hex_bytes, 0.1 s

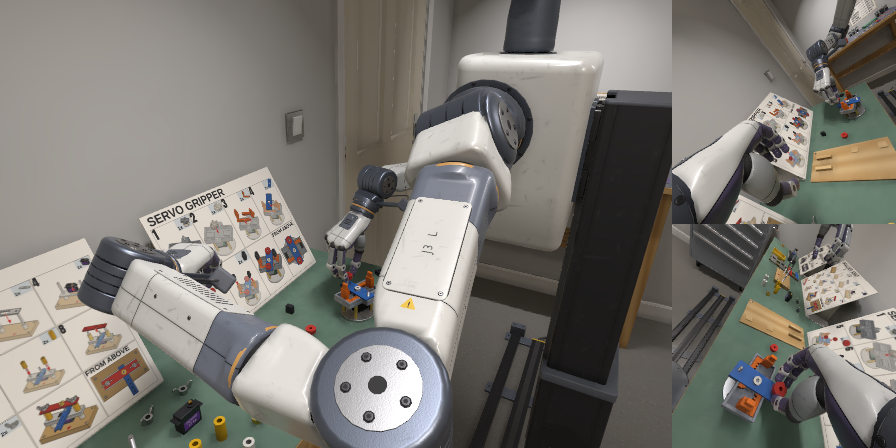R 21 505 889, -2 100 -1, -75 -2 -67, 16, tips 15 31 124, 24 62 125, 6 61 125, -10 42 56, -22 42 51. L -205 374 588, 3 92 40, -9 40 -91, 40, tips 15 -19 124, 21 -74 125, 4 -74 125, -12 -75 122, -28 -77 109. Base. Camera 596, 0 39 92, 100 1 0

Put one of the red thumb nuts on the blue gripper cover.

8057FE809800800800FE880080080080080080080080080080080080080080080080080080080080080095C800800800800800800800800800800800800800800800800800800
